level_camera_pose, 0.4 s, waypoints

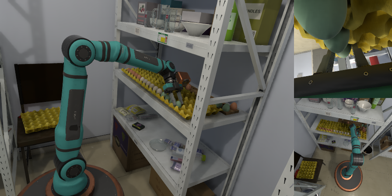R 229 458 1051, 34 71 -62, 88 0 48, 40. Base. Camera 1410, 4 39 92, 99 -10 0
R557615513534571438588500548040 B500500500

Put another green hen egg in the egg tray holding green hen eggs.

R557614513534571438588500548053
